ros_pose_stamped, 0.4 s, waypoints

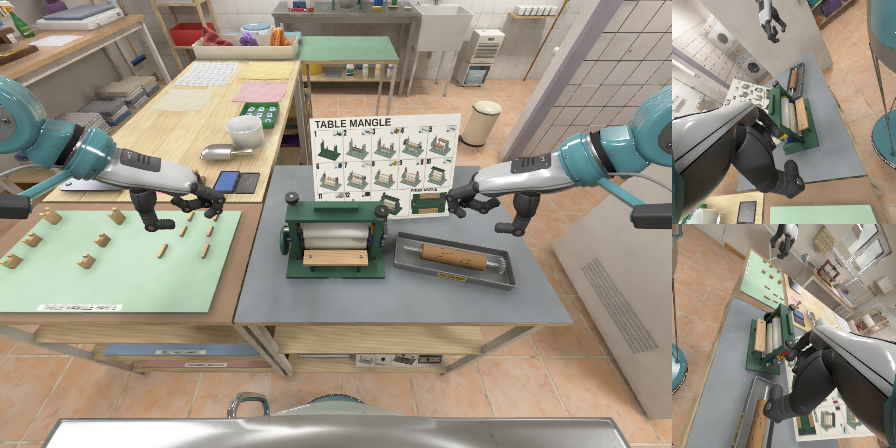R 376 -232 282, 0 0 -100, 49 87 0, 28, tips 16 17 107, 16 76 108, 6 44 74. L 378 234 284, -1 2 -100, -39 92 2, 27, tips 16 -18 106, 16 -76 108, 6 -43 74. Base. Head 0 50. Camera 116 0 594, 64 0 -77, 0 -100 0
right_pose: {position: {x: 0.3758, y: -0.2325, z: 0.2823}, orientation: {x: -0.256, y: -0.967, z: -0.001, w: 0.001}}
right_gripper: {position: 0.0277}
right_thumb: {thumb_x: 0.0165, thumb_y: 0.0172, thumb_z: 0.1070}
right_index: {index_x: 0.0162, index_y: 0.0763, index_z: 0.1078}
right_middle: {middle_x: 0.0064, middle_y: 0.0436, middle_z: 0.0740}
left_pose: {position: {x: 0.3776, y: 0.2343, z: 0.2840}, orientation: {x: 0.197, y: -0.980, z: -0.008, w: 0.002}}
left_gripper: {position: 0.0267}
left_thumb: {thumb_x: 0.0164, thumb_y: -0.0179, thumb_z: 0.1064}
left_index: {index_x: 0.0161, index_y: -0.0760, index_z: 0.1079}
left_middle: {middle_x: 0.0064, middle_y: -0.0433, middle_z: 0.0742}
base: {forward: 0.0000, left: 0.0000, turn_left: 0.000}
head: {pan: -0.001, tilt: 0.874}

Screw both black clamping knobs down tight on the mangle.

right_pose: {position: {x: 0.3716, y: -0.2387, z: 0.2841}, orientation: {x: -0.224, y: -0.975, z: 0.003, w: 0.001}}
right_gripper: {position: 0.0279}
right_thumb: {thumb_x: 0.0160, thumb_y: 0.0170, thumb_z: 0.1070}
right_index: {index_x: 0.0161, index_y: 0.0766, index_z: 0.1078}
right_middle: {middle_x: 0.0064, middle_y: 0.0436, middle_z: 0.0742}
left_pose: {position: {x: 0.3736, y: 0.2381, z: 0.2853}, orientation: {x: 0.210, y: -0.978, z: -0.008, w: 0.002}}
left_gripper: {position: 0.0272}
left_thumb: {thumb_x: 0.0166, thumb_y: -0.0175, thumb_z: 0.1064}
left_index: {index_x: 0.0161, index_y: -0.0761, index_z: 0.1078}
left_middle: {middle_x: 0.0064, middle_y: -0.0435, middle_z: 0.0736}
base: {forward: 0.0001, left: 0.0001, turn_left: 0.000}
head: {pan: -0.003, tilt: 0.874}
